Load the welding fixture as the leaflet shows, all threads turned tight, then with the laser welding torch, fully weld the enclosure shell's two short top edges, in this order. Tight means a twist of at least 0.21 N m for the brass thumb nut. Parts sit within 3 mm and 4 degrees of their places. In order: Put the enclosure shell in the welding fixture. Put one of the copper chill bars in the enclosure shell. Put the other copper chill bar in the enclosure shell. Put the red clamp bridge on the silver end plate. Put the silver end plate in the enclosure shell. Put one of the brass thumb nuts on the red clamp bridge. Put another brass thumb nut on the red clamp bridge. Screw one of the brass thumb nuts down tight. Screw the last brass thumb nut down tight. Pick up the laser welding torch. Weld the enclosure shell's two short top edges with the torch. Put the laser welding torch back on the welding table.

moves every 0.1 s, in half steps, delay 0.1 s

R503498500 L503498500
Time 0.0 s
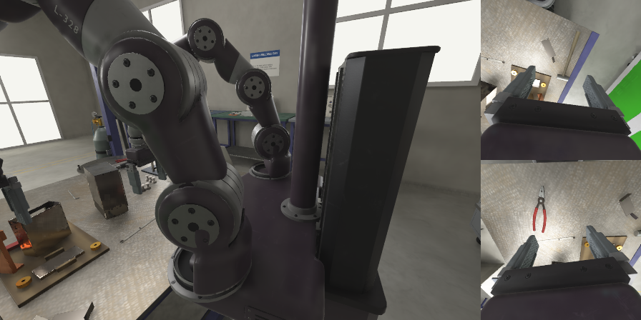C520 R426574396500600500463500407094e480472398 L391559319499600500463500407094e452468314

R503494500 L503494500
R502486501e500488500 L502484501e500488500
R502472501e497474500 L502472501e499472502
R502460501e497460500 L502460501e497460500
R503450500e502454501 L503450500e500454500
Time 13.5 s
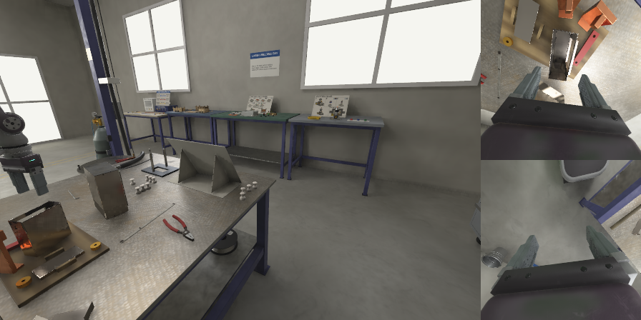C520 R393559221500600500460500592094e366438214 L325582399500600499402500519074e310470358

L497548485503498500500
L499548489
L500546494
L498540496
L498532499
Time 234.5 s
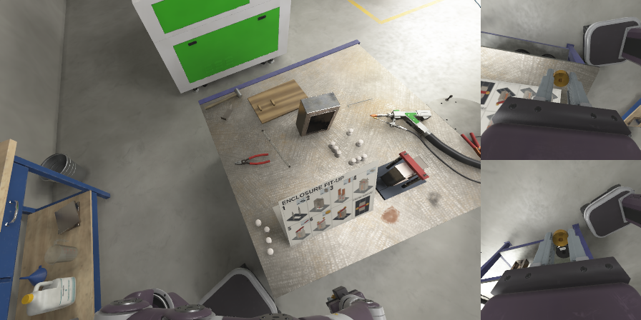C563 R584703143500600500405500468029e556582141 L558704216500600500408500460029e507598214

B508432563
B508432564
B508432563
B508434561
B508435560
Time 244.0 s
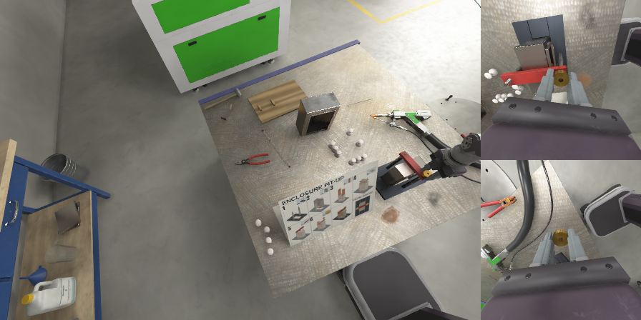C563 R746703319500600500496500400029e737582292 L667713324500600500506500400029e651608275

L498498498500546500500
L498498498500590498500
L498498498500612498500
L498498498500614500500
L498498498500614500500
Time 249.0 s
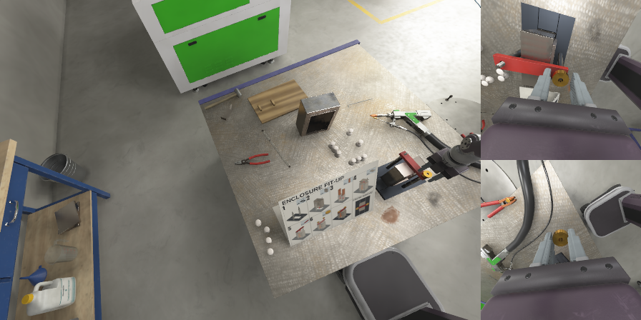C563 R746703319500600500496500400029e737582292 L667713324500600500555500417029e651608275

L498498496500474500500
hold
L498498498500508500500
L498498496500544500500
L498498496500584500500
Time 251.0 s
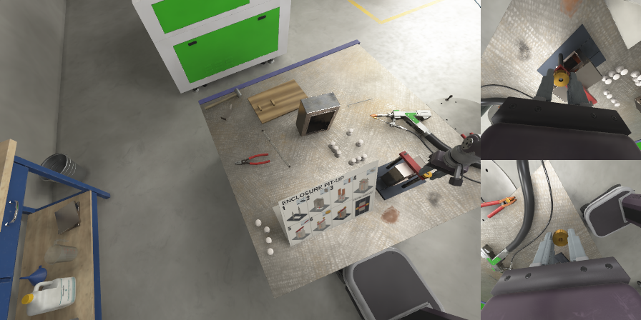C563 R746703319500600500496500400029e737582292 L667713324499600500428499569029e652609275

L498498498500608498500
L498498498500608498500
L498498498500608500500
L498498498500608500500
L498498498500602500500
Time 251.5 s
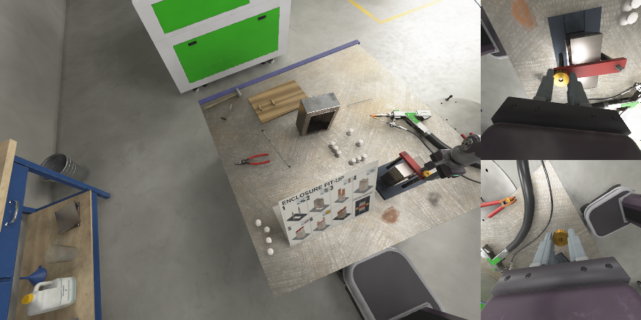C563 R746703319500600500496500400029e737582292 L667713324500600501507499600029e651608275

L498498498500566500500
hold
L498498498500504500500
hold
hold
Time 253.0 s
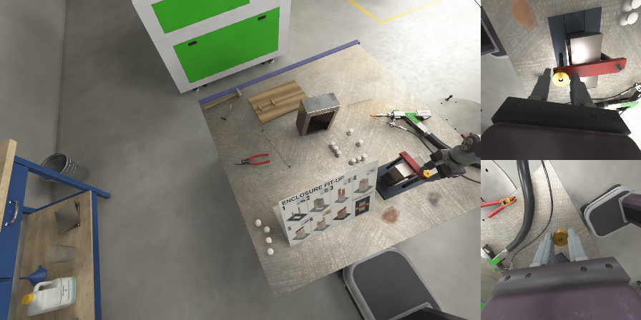C563 R746703319500600500496500400029e737582292 L666713324500600500478500597039e651609275

L500498496500392502500
L500498496500392500500
L498498498500392500500
L498498498500390500500
L498498498502392500500
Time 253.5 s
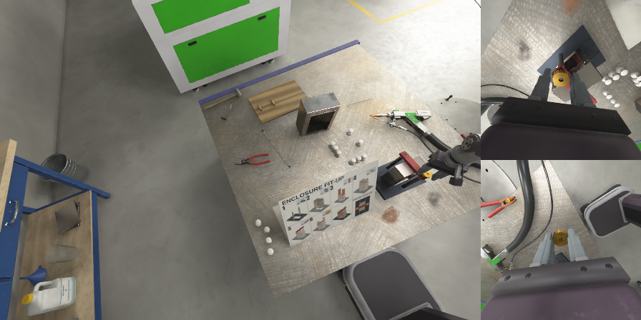C563 R746703319500600500496500400029e737582292 L667713324500600499407500536039e651609275

L498498498502392500500
L500498496500392500500
L500498496500392500500
L500498498500392502500
L498498498500390502500
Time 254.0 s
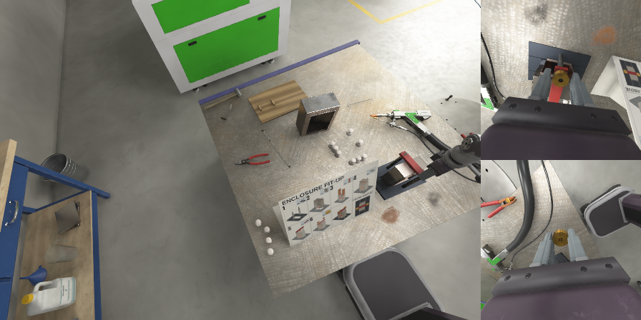C563 R746703319500600500496500400029e737582292 L667713324500600499418499443039e651609275

L498498498502392500500
L498496498502392500500
L500498496500392500500
L500498496500392500500
L498498498502392500500
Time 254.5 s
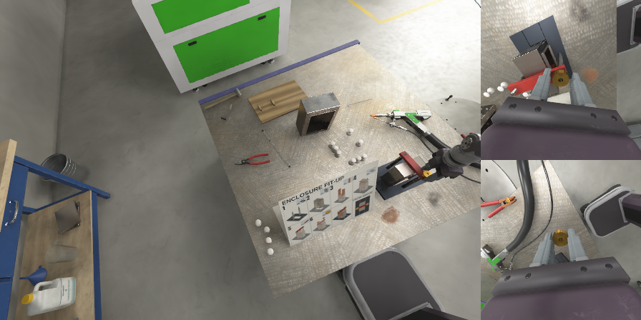C563 R746703319500600500496500400029e737582292 L667713324500600499501499400039e651609275

L498498498502392502500
L498498498500398500461
L500498498500434500500
hold
hold
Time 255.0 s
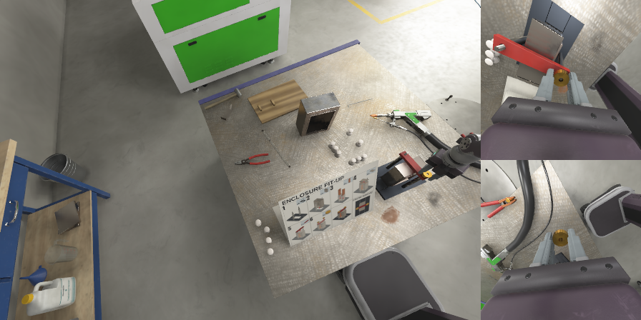C563 R746703319500600500496500400029e737582292 L666713324500600499564499423029e651609275

L500496498502508500500
L500498498500544500500
L500498498500584500500
L500498498500604498500
L500498498500608498500
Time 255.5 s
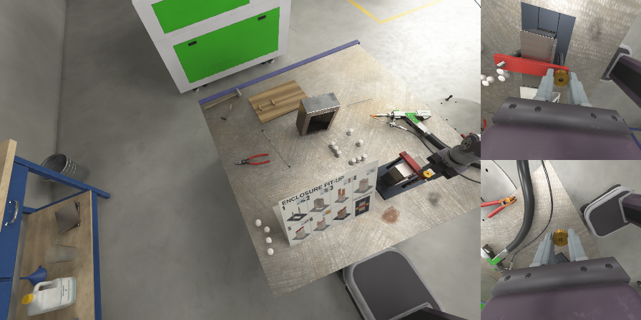C563 R746703319500600500496500400029e737582292 L666713324500600499520500402029e651610274

L500498496500608498500
L500498496500608498500
L500498496498608498500
L500498496498608500500
L500498496500610500500
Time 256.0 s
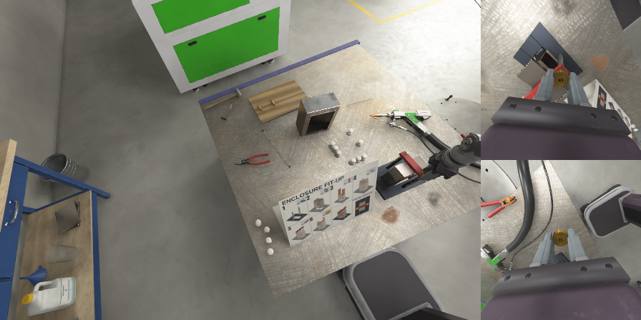C563 R746703319500600500496500400029e737582292 L666713324500600500431500428029e651610274

L500498496500610500500
L500498496498608500500
L498498496498608498500
L498498496500608498500
L498498496500608500500
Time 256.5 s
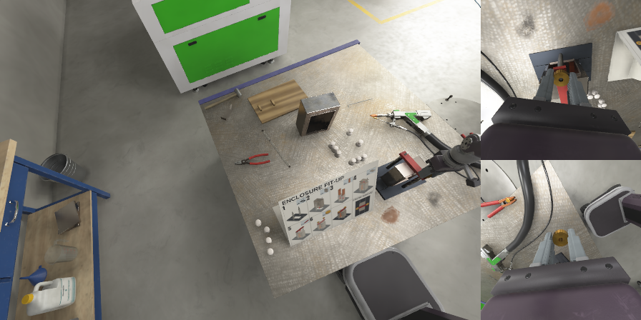C563 R746703319500600500496500400029e737582292 L667713324500600500402500518029e651609274

L498498496500608500500
L498498496498610500500
L498498496498610500500
L498498496500608500500
L498498496500608498500
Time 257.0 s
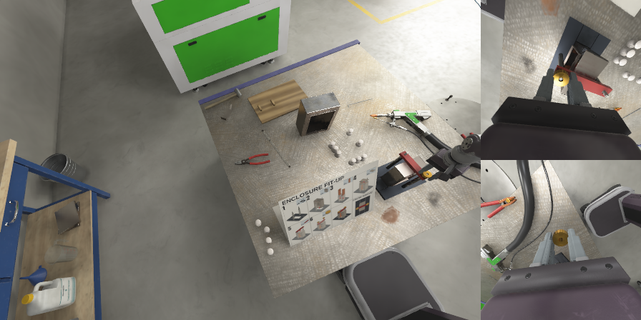C563 R746703319500600500496500400029e737582292 L667714324499600500451499587029e651610274

L498498496498608498500
L498498496500608500500
L498498498500602500500
L498498498500566500500
L498498498500526500500
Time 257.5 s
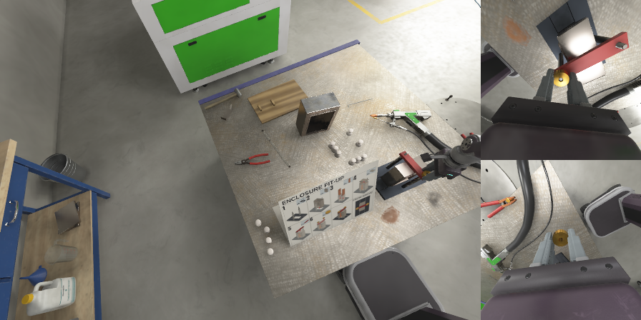C563 R746703319500600500496500400029e737582292 L667714324500600500543499590029e651609274

hold
hold
L498498498500500500510
hold
hold
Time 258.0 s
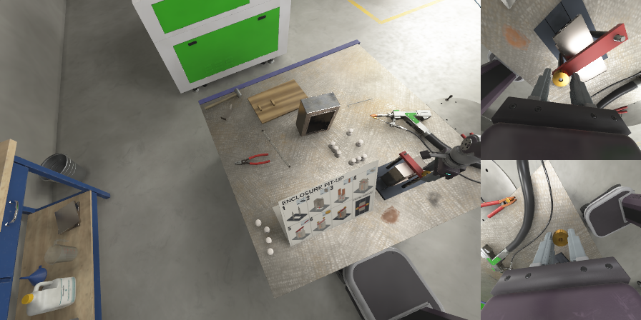C563 R746703319500600500496500400029e737582292 L667714324500600500545500589039e651609274

hold
L500496496500492500500
L500496496500456500500
L498498498500416500500
L498498498500396502500
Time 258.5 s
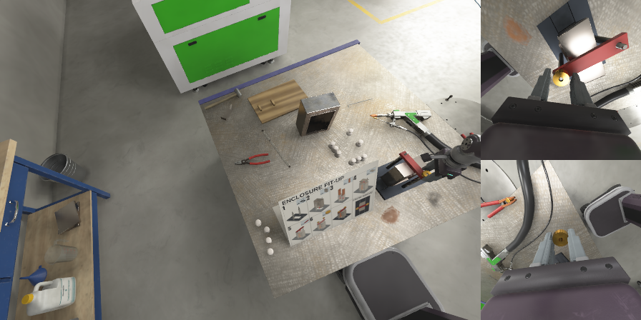C563 R746703319500600500496500400029e737582292 L667713324500600500516500599039e651609274

L498498498500392502500
L500498498502392500500
L498498496502392500500
L498498496500392500500
Re500502500 L498498498500392500500e502500506
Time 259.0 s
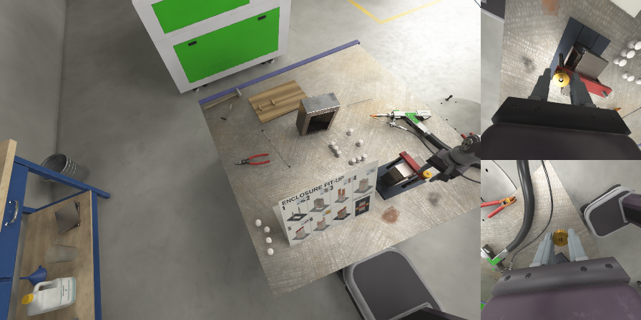C563 R746703319500600500496500400029e737582292 L666713324500600500428500569039e651609274

L500498498500390500500
L500498498500390502500
L498500496500392502500
L498498498502392500500
L498496498502392500500
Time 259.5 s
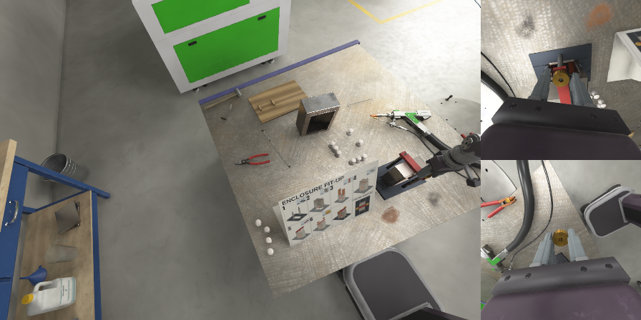C563 R746703319500600500496500400029e737582292 L667714324499600500402499478039e651609275

L500496498500392500500
L500498498500392500500
L498500496500392500500
L498498496502392500500
L498498498502392500500
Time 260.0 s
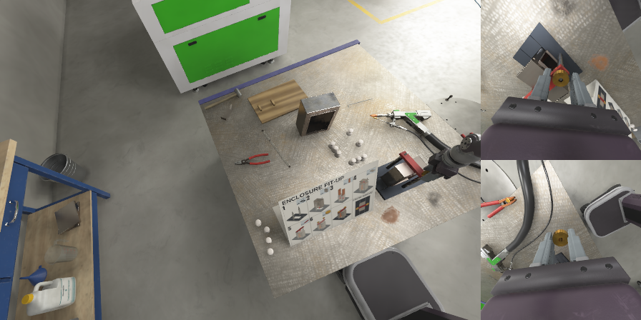C563 R746703319500600500496500400029e737582292 L666714324500600499463499407039e651609275

L500498498500392502500
L500498498500392502500
L500498498502390500500
L498498498502398500461
L498498496500436500500
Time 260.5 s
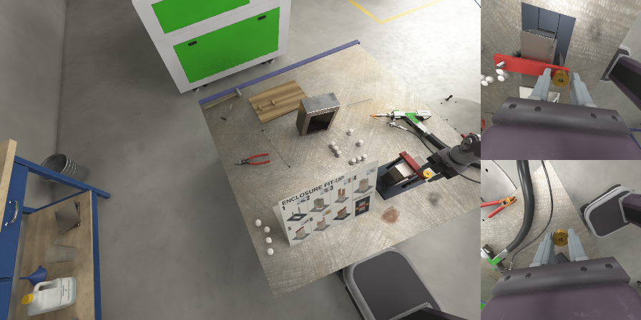C563 R746703319500600500496500400029e737582292 L667714324500600500555500417037e651609275

L498498496500474500500
hold
L498498496500508500500
L498498496500546500500
L498498496500584500500
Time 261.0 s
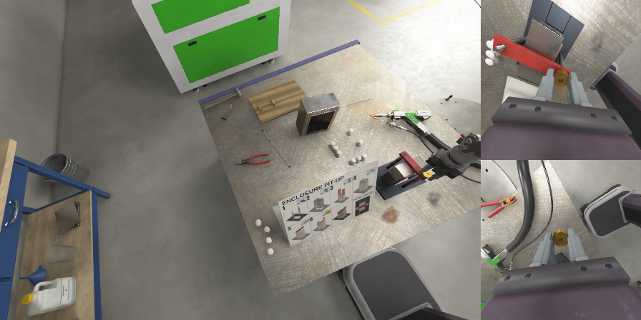C563 R746703319500600500496500400029e737582292 L667714324500600500561500420029e651609275

L498498496500604500500
L498498496500608498500
L498498496498608498500
L498498496498608500500
L498498496500608500500
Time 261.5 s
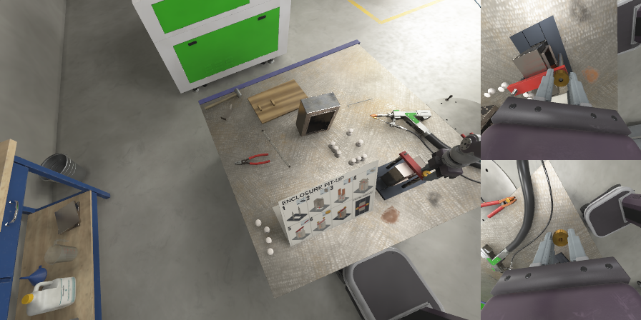C563 R746703319500600500496500400029e737582292 L667714324500600500463500407029e651609274

L498498496500608500500
L498498496498608500500
L498498498498610500500
L498498498500610500500
L498498498500608500500
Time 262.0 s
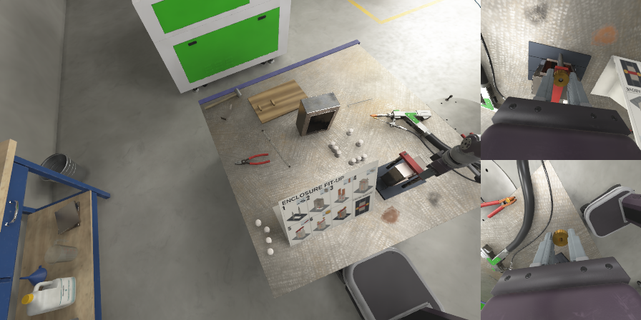C563 R746703319500600500496500400029e737582292 L667714324500600500402500479029e651610274

L498498498500608500500
L498498498500608500500
L498498498500608500500
L498498498498608500500
L498498498498610498500
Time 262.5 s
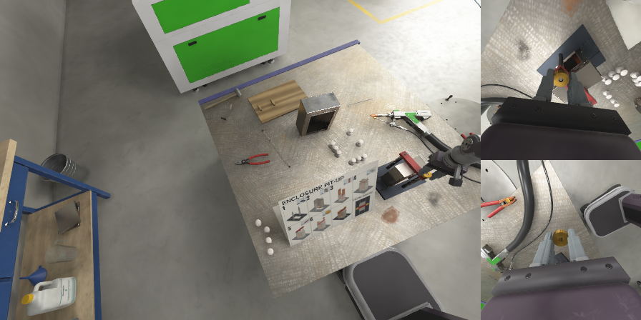C563 R746703319500600500496500400029e737582292 L667714324499600500421499562029e651610274

L500498498500610498500
L500498498500608498500
L500498498500608500500
L500498498500608500500
L500498498500602500500
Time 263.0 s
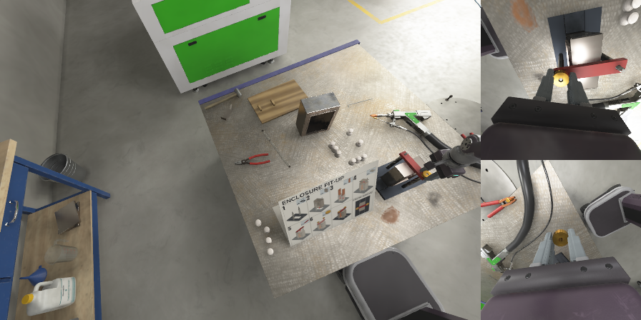C563 R746703319500600500496500400029e737582292 L667714324500600500507500600029e651610274

L498498498500566500500
hold
hold
hold
L500498496500500500510
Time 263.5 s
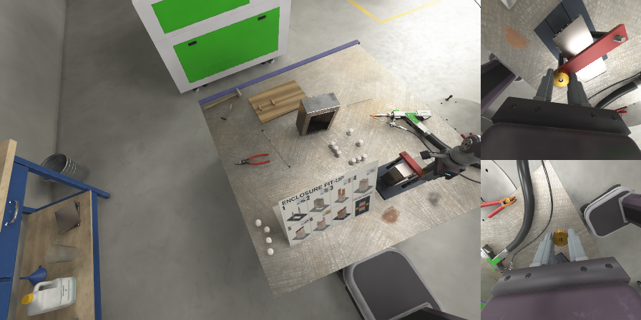C563 R746703319500600500496500400029e737582292 L667714324500600501545500589029e651610274

hold
hold
L498498498
L498498498500476500500
L498498498500434500500
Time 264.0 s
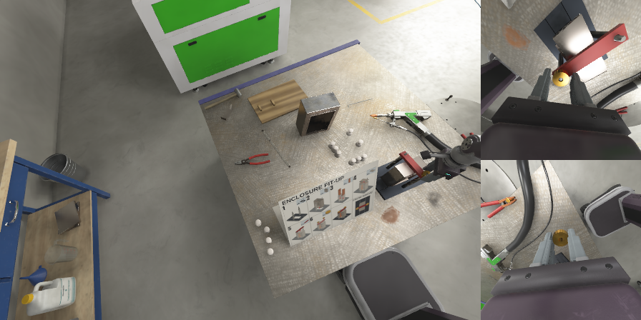C563 R746703319500600500496500400029e737582292 L667714324500600500539500592039e651610274

L498498496500404500500
L498498496500394500500
L498498498502392500500
L500498498502392500500
L500498498500392500500
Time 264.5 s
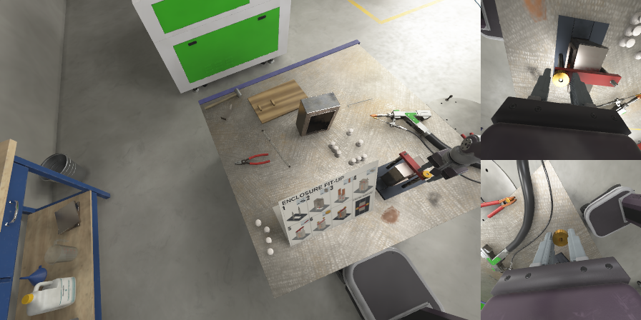C563 R746703319500600500496500400029e737582292 L667714324500600501451499587039e651610274

L498496498500392500500
L498498498500392500500
L498498496500392500500
L498498496500390500500
L500498498500390502500
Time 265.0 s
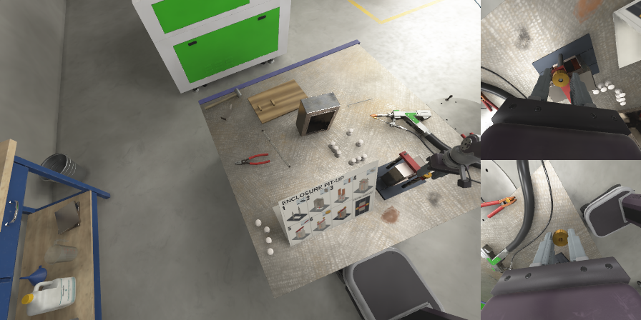C563 R746703319500600500496500400029e737582292 L666714324500600500400500507039e651610274

L500498498500392502500
L500498498500392500500
L498496498502392500500
L498498496502392500500
L498498496502392500500
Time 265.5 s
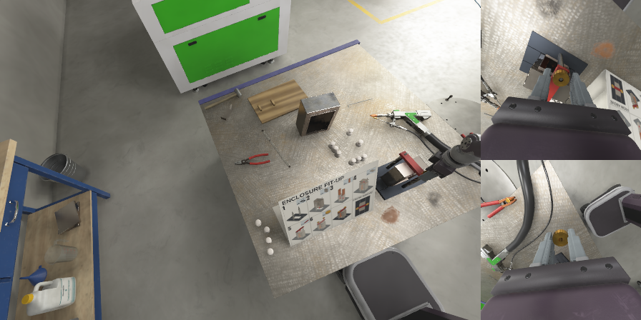C563 R746703319500600500496500400029e737582292 L667714324500600500438500421039e651610274

L500498496500392500500
L500498498500392500500
L500498498500392500500
L498498498500392502500
L498498498500392502500
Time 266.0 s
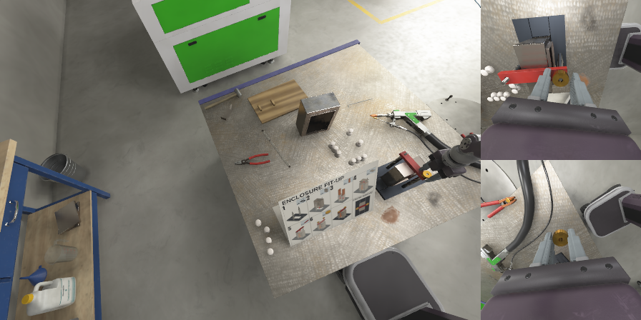C563 R746703319500600500496500400029e737582292 L667714324500600499530499405039e651610274

L498498496502414500461
L498498496502456500500
hold
hold
hold
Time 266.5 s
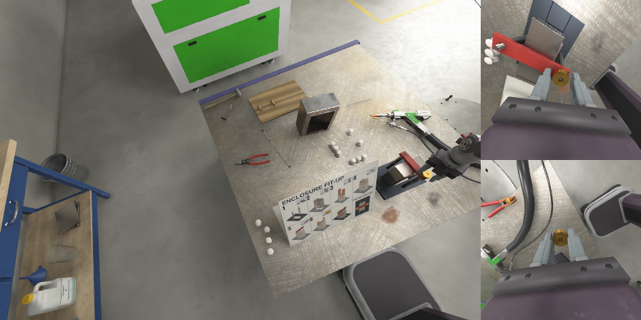C563 R746703319500600500496500400029e737582292 L666714324500600500564500423039e651610274

L500498498
hold
hold
L500498498500522500500
L500498498500564500500
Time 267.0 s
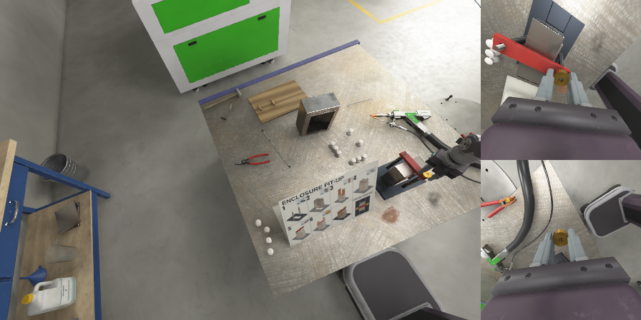C563 R746703319500600500496500400029e737582292 L666714324500600500560500420029e651610274

L500498498500596498500
L500498498500608498500
L500498498500610498500
L500498496498608498500
L500498496498608498500
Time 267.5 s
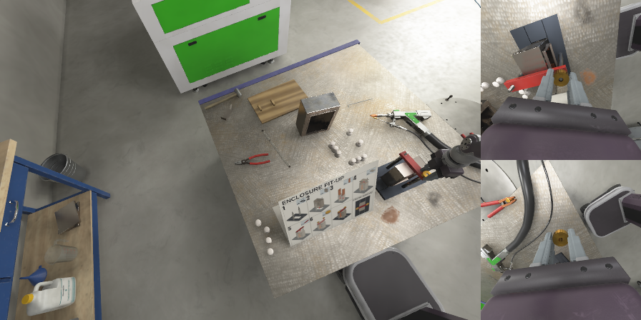C563 R746703319500600500496500400029e737582292 L666714324500600500472500404029e651610274

L500498496498608500500
L500498496500608500500
L500498496500608500500
L500498496498608500500
L500498496498608500500
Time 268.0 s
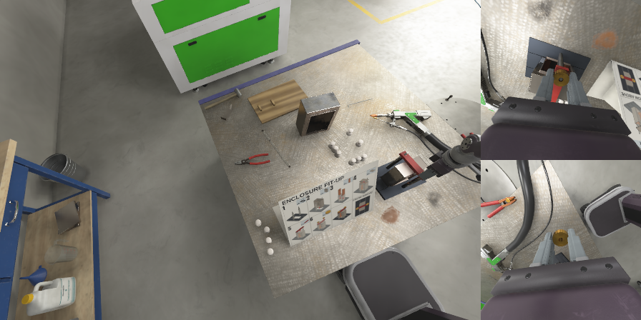C563 R746703319500600500496500400029e737582292 L667714324499600500405500469029e651610274

L498498496498610500500
L498498496500610500500
L498498496500608498500
L498498496498608498500
L498498496498608500500
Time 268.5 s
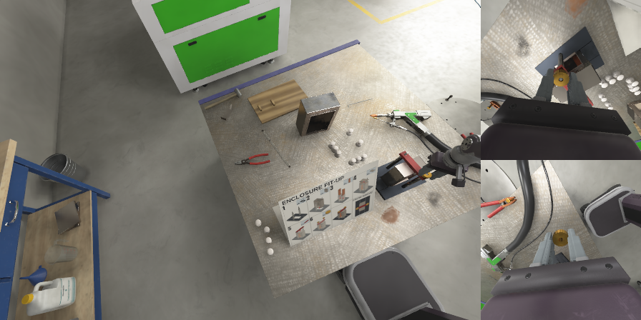C563 R746703319500600500496500400029e737582292 L667714324500600500421500562029e651610274

L498498496500608500500
L498498496500608500500
L498498496500610500500
L498498498498610500500
L498498498498608500500
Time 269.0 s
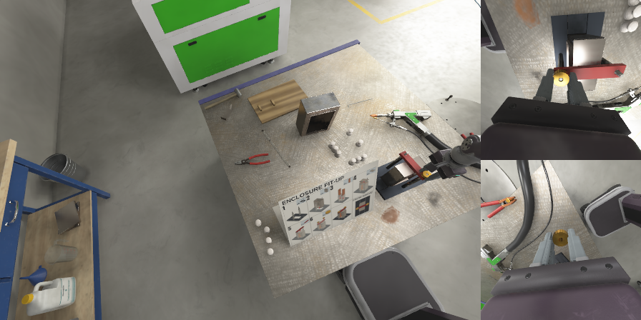C563 R746703319500600500496500400029e737582292 L667714324500600500508500600029e651610274

L498498498500584498500
L498498498500544498500
hold
hold
hold
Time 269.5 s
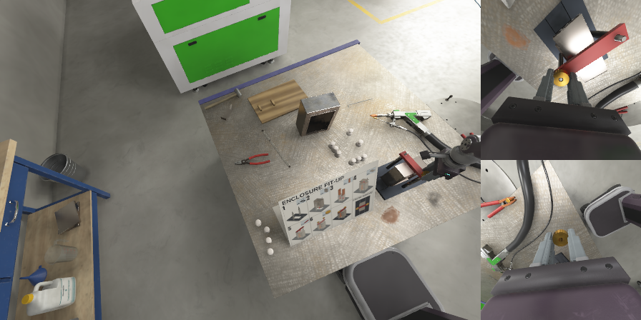C563 R746703319500600500496500400029e737582292 L667714324500600500545500589029e651610274

L498498498500500500510
hold
hold
hold
L500498496500476500500
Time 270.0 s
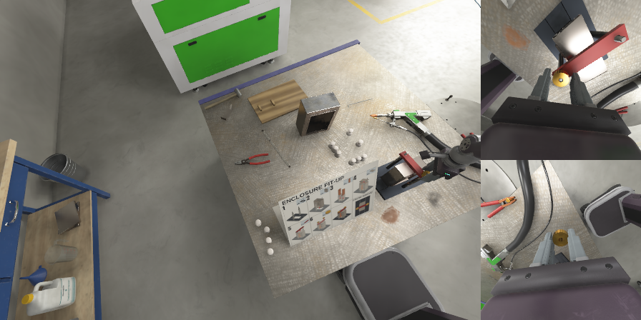C563 R746703319500600500496500400029e737582292 L666714324500600500545500589039e651610274

L500498496500434500500
L498498498502404502500
L498498498502392502500
L500498498500392500500
L500498498500392500500
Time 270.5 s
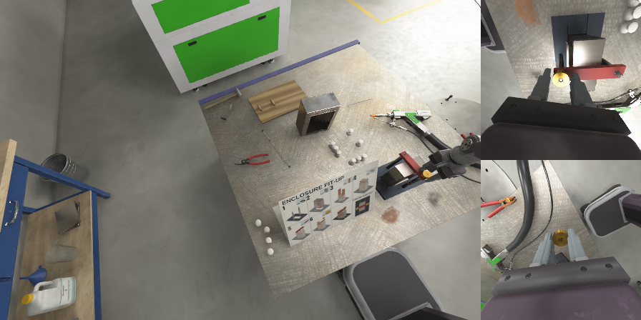C563 R746703319500600500496500400029e737582292 L667714324500600500468500595039e651610274

L498498498500392500500
L498498496500392500500
L498498496500392500500
L498498496500392502500
L500498498500390502500
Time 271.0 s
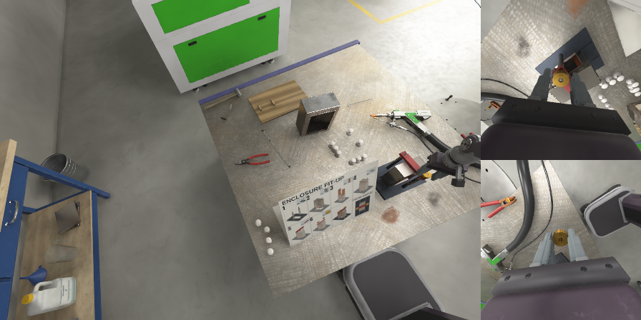C563 R746703319500600500496500400029e737582292 L666714324499600500404500527039e651611274

L500498498502392500500
L498498496502392500500
L498498496500392500500
L500496498500392500500
L500496498500392500500
